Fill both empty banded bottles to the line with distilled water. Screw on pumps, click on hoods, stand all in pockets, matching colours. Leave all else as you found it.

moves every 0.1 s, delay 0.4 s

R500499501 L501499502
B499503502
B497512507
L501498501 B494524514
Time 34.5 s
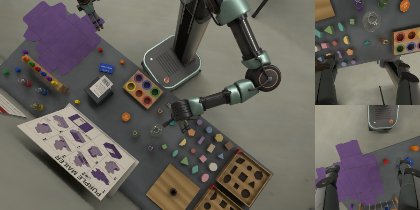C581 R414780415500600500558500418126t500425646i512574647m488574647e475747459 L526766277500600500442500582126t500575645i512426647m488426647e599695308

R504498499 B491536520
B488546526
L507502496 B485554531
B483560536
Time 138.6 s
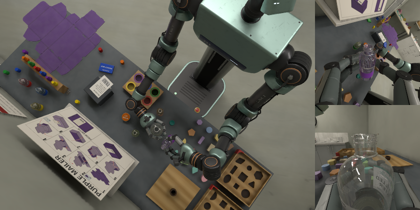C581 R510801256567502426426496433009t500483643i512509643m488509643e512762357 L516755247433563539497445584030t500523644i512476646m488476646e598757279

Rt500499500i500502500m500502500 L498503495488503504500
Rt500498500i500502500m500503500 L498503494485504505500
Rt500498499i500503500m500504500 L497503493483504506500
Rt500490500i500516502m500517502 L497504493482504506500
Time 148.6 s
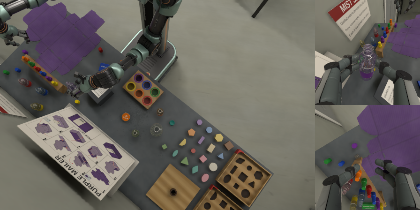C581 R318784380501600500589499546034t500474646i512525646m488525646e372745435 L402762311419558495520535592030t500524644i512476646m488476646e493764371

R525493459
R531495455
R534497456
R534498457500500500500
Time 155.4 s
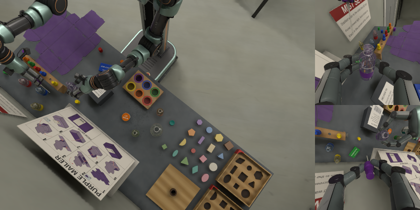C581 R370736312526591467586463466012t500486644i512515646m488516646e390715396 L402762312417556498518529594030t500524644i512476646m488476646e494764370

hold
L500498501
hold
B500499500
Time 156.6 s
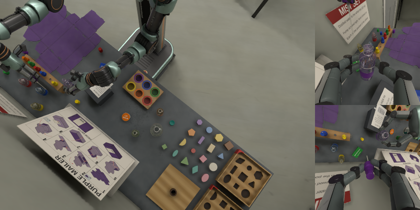C581 R360736320525591467586463465012t500486644i512515646m488516646e380716404 L392762319417555498518529594030t500524644i512476646m488476646e483764379

B500479500
hold
hold
Rt500526486i500476489
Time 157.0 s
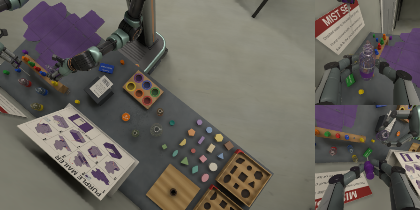C581 R341736335526590466586462465012t500486644i512515646m488516646e363716417 L373762334417556498518530594030t500524644i512476646m488476646e466764392

hold
hold
hold
hold
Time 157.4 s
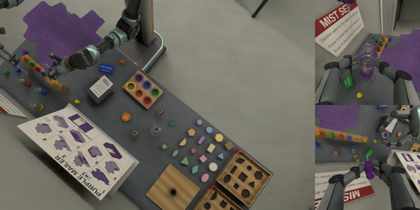C581 R343736333526591467586463465012t500486644i512515646m488516646e362715418 L374762333417555498517529594030t500524644i512476646m488476646e466764392

hold
hold
hold
R499495503 L496501498
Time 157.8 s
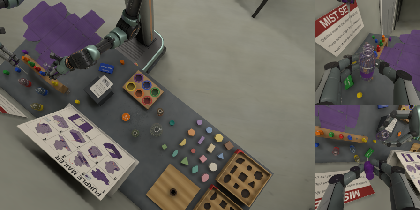C581 R341736335526591466586462465012t500486644i512515646m488516646e362716418 L373762335417556498518530594030t500524644i512476646m488476646e465764392

R497492504 L490504494
R498492503 L480510486
R500497501 L472515479
R502503499 L466514477
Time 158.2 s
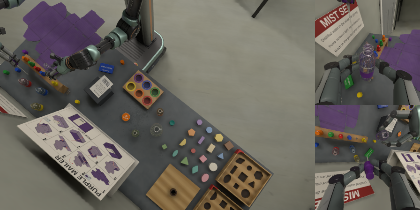C581 R342736334526591467586463465012t500486644i512515646m488516646e362716418 L373762334417556498518529594030t500524644i512476646m488476646e465764392

R503506499 L467511478500500500500
R503505501 L473506485
L483501492
R502498502 L492498498
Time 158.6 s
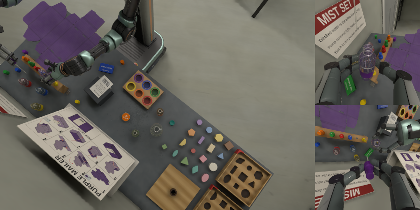C581 R341735334526591466586463465012t500486644i512515646m488516646e362714418 L362768326417556499518529594030t500524644i512476646m488476646e458759386

hold
hold
hold
hold
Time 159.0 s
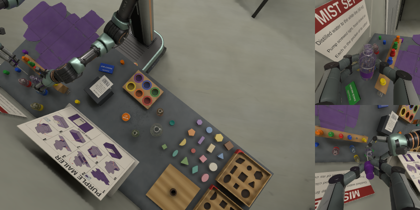C581 R342736334526591467586463465012t500486644i512515646m488516646e362715418 L354769321417556499518529594030t500524644i512476646m488476646e452754382

L500499501
hold
hold
hold
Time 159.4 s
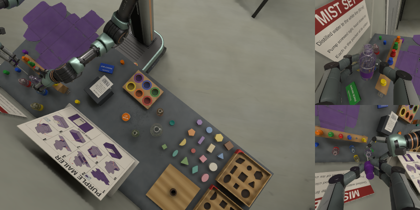C581 R342736334526591467586463465012t500486644i512515646m488516646e362715418 L354769321417556499518529594030t500524644i512476646m488476646e452754382

R504501500
R507503497500500501500m500473487
R508506496
R507507497
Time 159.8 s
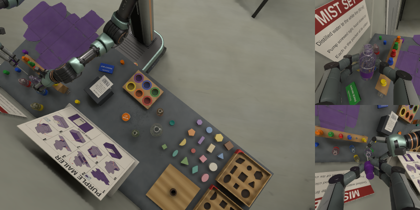C581 R342736334526591466586463465012t500486644i512515646m488516646e362715418 L354769321417556499518529594030t500524644i512476646m488476646e452754382

R505509498
R504511497
R504518496499500500500
R504523494
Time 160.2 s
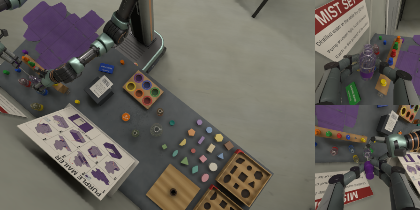C581 R344738332525591467586463465012t500486644i512515646m488516646e364715417 L354769321417556499518529594030t500524644i512476646m488476646e452754382

R505526494
R506523494
R506521495
R505516496
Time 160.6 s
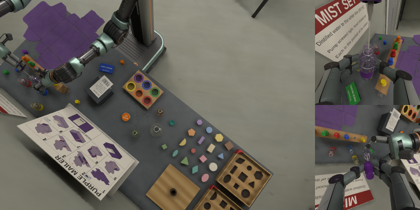C581 R345745330525591466586463465012t500486644i512515646m488516646e365717417 L354769321417556499518529594030t500524644i512476646m488476646e452754382

R503510497
R503506499
R502504500499497502500
R502502501498492503500
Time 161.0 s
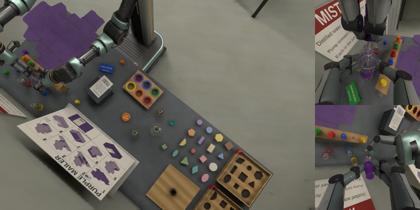C581 R347755327525591466586463465012t500486644i512515646m488516646e367719417 L354769321417556499518529594030t500524644i512476646m488476646e452754382

R501501500495482507500
R501501500492473510500
R501501501491467512500
R501500501491465513500
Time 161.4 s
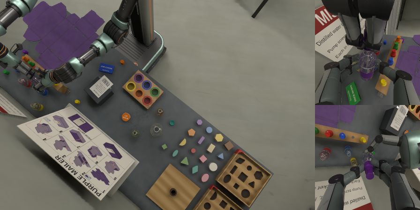C581 R348758326525591466589465470012t500486644i512515646m488516646e367719417 L354769321417556499518529594030t500524644i512476646m488476646e452754382

R501500501490464514500
R501501500490463514500
R502501500490464514500
R502500501490466513500
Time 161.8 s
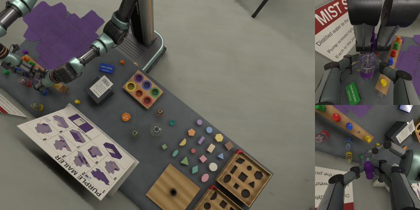C581 R348758325525591466597478514012t500486644i512515646m488516646e367718417 L354769321417556499518529594030t500524644i512476646m488476646e452754382

R501500502492472511500
R501499502494478509500
R501499502496487505500
R501500502498494502500
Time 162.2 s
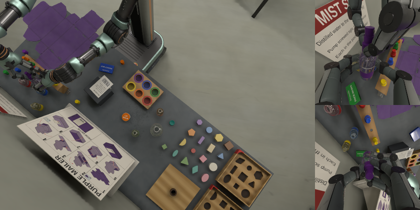C581 R348759324525591466579501561012t500485645i512514646m488515646e367717417 L354770321417556498518529594030t500524645i512477646m488476646e452754382

Rt500527486i500475488m500477488
hold
hold
hold
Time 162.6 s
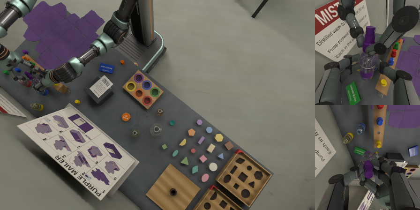C581 R349759324525591466565510575012t500485645i512516646m488513646e367717417 L353770321417556498517529594030t500524645i512477646m488476645e452755382

R500499502500502500500
R500499502503513496500
R500500503507526491500
R500500503511539486500
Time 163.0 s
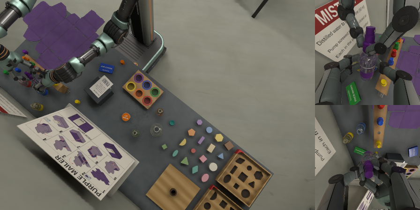C581 R349759324525591466564510576012t500485645i512516646m488513646e367717417 L354770321417555498517530594030t500524645i512477646m488476645e452755382

R501500503513547482500
R501500503514551481500
R501500503514551481500
R501500504514552481500
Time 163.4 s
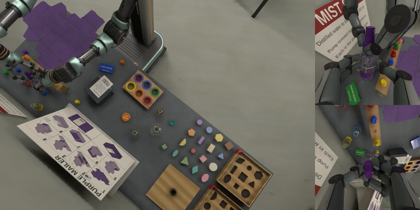C581 R348759325525591466586496551012t500485645i512515646m488513646e367717417 L353770321417556498518529594030t500524645i512477646m488476646e452754382

R501500504513552481500
R502500503513551481500
R502499503514553480500
R502499503514553480500
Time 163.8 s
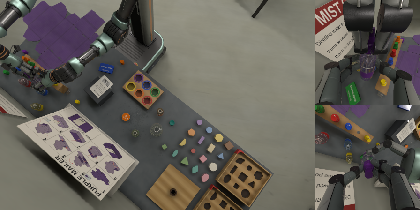C581 R348759325525591467595470488012t500485645i512515646m488513646e367717417 L354770321417556499518529594030t500524645i512477646m488476646e452754382

R502499503514551480500
R502499502514551480500
R502499502514552481500
R502499502514551481500
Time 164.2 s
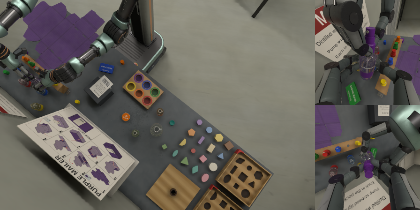C581 R348759325525591466541458419012t500485645i512515646m488513646e368719417 L354769321417556499518529594031t500524645i512476646m488476646e452754382

R503498502514553480500
R502498502514553480500
R502498501514551481500m500478489
R502498501514551481500
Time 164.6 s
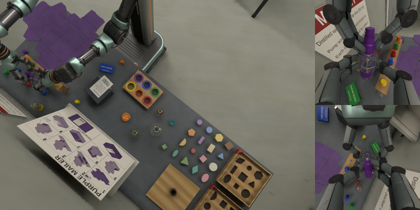C581 R349760325525591466467475409012t500485645i512515646m488513646e368719417 L354770321417556499518529594031t500524645i512476646m488476646e452754382

R501498501514552480500
R501498501514553480500
R501498501514552481500
R501498501514552481500
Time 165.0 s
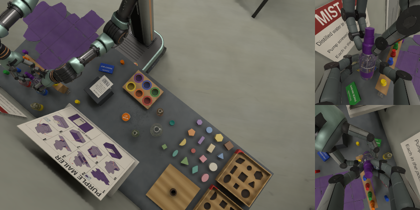C581 R349759325525591466411507454012t500485645i512515646m488513646e368719417 L354769321417556499518529594031t500524645i512476646m488476646e452754382

R500498501514552481500
R500498501514552480500
R499498501514552480500
R499499501513551481500
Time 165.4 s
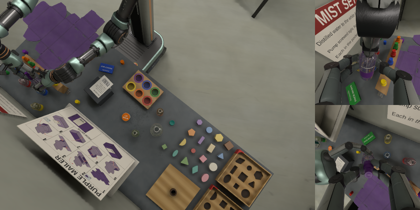C581 R350759325525591466411535528012t500485645i512515646m488513646e368718417 L354769321417556499518529594031t500524645i512476646m488476646e452754382

R499498502513550482500
R500498502512545483500
R500498502510537486500
R500499502506521492500
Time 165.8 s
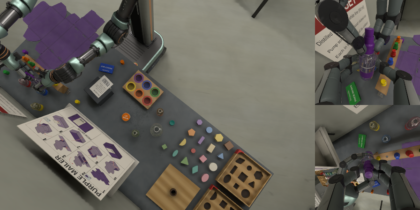C581 R349759324525591466457542580012t500485645i512515646m488513646e367717416 L353769321417556499518529594031t500524645i512476646m488476646e452754382

hold
hold
Rt500525488i500477489m500481491
Rt500528485i500475487m500479489
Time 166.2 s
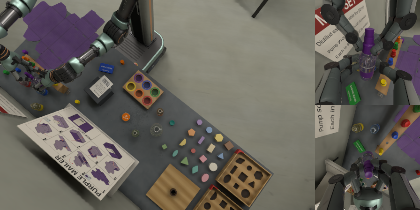C581 R349759324525591466519530594012t500485645i512515646m488513646e367717416 L353769321417556499518529594031t500524645i512476646m488476646e452754382

hold
Rt500520490i500482492m500485493
R501498503499498501500t500506498i500495499m500495499
R501498503498496502500t500499500i500501500m500501500
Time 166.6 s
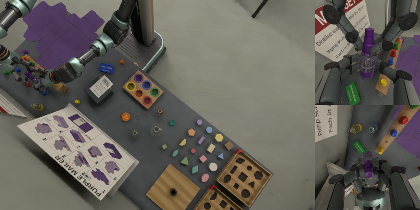C581 R349759324525591466520529594012t500485645i512515646m488513646e367716416 L353769321417556499518529594031t500524645i512476646m488476646e452754382

R501498502497491504500t500498500i500502500m500502500
R501499502496485506500t500497500i500503500m500503500
R501499502494477508500t500496500i500504500m500505500
R501499503492470511500t500494500i500507500m500509500
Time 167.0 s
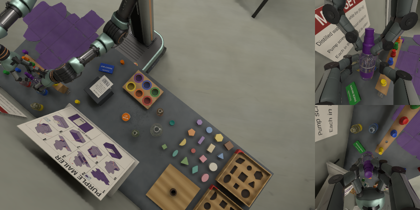C581 R349759324525591466517531594015t500483646i512516647m488514646e367717417 L353769321417556499518529594031t500524645i512476646m488476646e452754382

R502498503490461515500i500505500m500509500
R503499503488455517500t500497500i500502500m500505500
R503499502486451518500m500501500
R502499503486450519500
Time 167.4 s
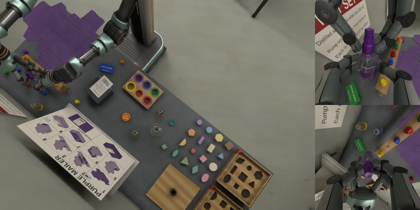C581 R349759324525591466485538591024t500479646i512521647m488519646e367717416 L354770321417556498518529594031t500524645i512476646m488476646e452754382

R501499503486450519500
R502499503487450519500
R501500503487451518500
R501499503486450519500
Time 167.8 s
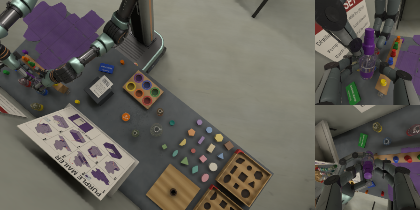C581 R349759324525591466425540553031t500476646i512524647m488524646e368718417 L354769321417556499518529594031t500524645i512476646m488476646e452754382

R501499504486451518500
R501499503487451519500
R500499503487451519500
R500499502487451518500
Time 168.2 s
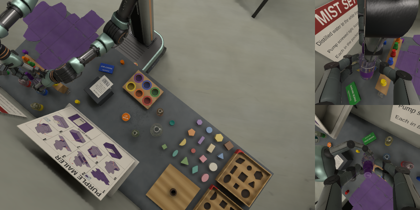C581 R349759325525591466404520483031t500476646i512523647m488524646e368719417 L354769321417556499518529594031t500524645i512476646m488476646e452754382

R500499503486450519500
R500498502487453518500
R500500503488458516500
R500499502491465513500t500505500i500494500m500495500
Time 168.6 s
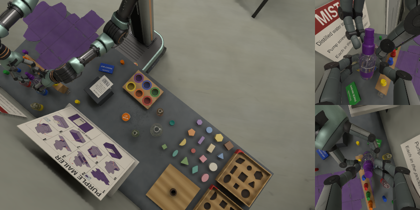C581 R349760325525591467437489423031t500476646i512523647m488524646e368719417 L354769321417556499518529594031t500524645i512476646m488476646e452754382

R500499502493473510500
R501498501495480507500t500505500i500494500
R501499502496487505500t500505500i500494500m500495500
Rt500505500i500499499
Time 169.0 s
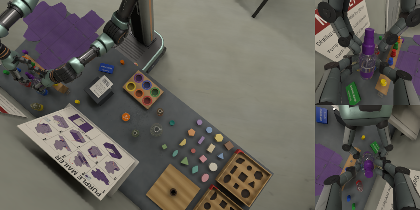C581 R349760325525591466488468406030t500476646i512523647m488524646e368719417 L354769321417556499518529594031t500524645i512476646m488476646e452754382

Rt500505500i500500499m500495500
R501499502501502499500t500501499i500497499m500499500
Rt500513495i500486496m500491497
Rt500521489i500480492m500484493
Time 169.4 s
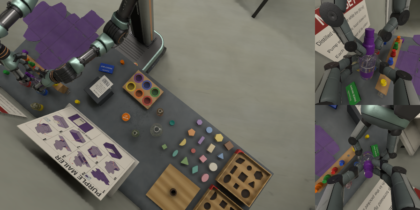C581 R349760325525591466516462409018t500483646i512518647m488517647e368719417 L354770321417556499518529594031t500524645i512476646m488476646e452754382

Rt500522489i500481493m500483493
Rt500522489i500481493m500483493
Rt500522489m500482493
Rt500523488i500480492m500482492
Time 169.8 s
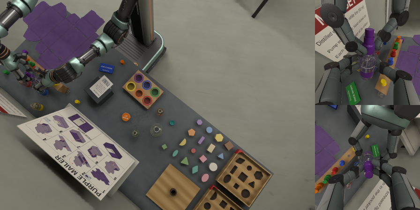C581 R349760325525591466514462409014t500485645i512516647m488516646e368719417 L354769321417556499518529594031t500524645i512476646m488476646e452754382

R501499502501504499500m500481492
R501499502504515495500t500524488i500479491
R501499502507527490500t500524487
R501498502510538486500t500525487m500480491
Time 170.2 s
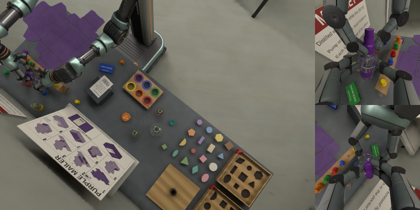C581 R349760325525591466514462409013t500485645i512516647m488515646e368719417 L354769321417556499518529594031t500524645i512476646m488476646e452754382

R502498502512544483500i500478491
R502498502512547482500t500526486i500478490m500479491
R501498502512546483500m500479490
R501498502512543484500t500527485i500477490m500478490
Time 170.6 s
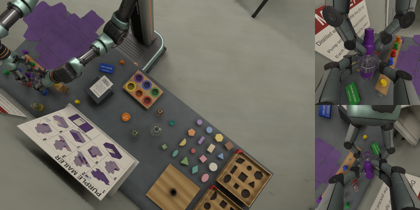C581 R349760325525591466478471407013t500486645i512515647m488515646e368719417 L354769321417556499518529594031t500524645i512476646m488476646e452754382

R501498501511539485500t500528484i500476489m500477489
R501498501510539485500t500529484
R501498502510539486500
R501498502511539486500
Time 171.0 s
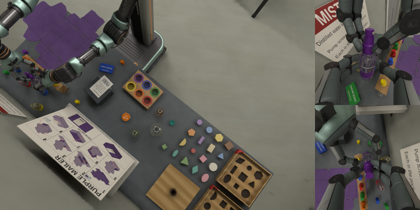C581 R349760325525591466423498437012t500486645i512515647m488515646e368719417 L353769321417556499518529594031t500524645i512476646m488476646e452754382

R501498501511538486500
R500498501510538486500
R500498502510538485500
R500498502510538485500
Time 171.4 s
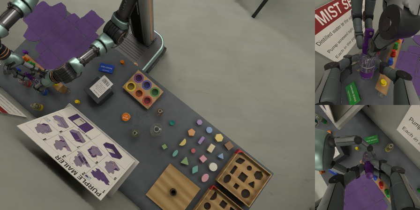C581 R350759325525591466403522488012t500486645i512515647m488515646e368719417 L353769321417556499518529594031t500524645i512476646m488476646e452754382

R500498502510538486500
R500498502510539486500
R501498502510536486500
R501498502508527489500
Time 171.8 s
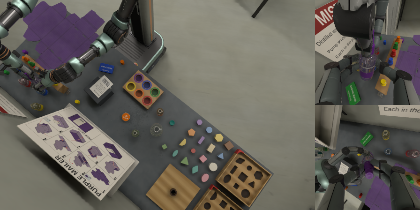C581 R349759324525591466417538541012t500486645i512515647m488515646e368718417 L354769321417556499518529594031t500524645i512476646m488476646e452754382

R500498502505518493500
R501499502498496502500 L500499501500500500500
R501499503497490504500
L501498501
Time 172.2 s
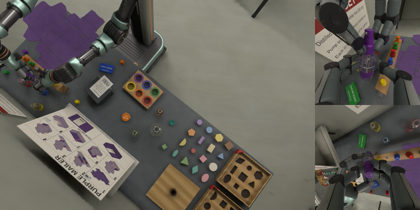C581 R349759324525591466451542576012t500486645i512515647m488515646e368718416 L354769321417556499519529594031t500523644i512475647m488475646e452754382

hold
hold
hold
hold
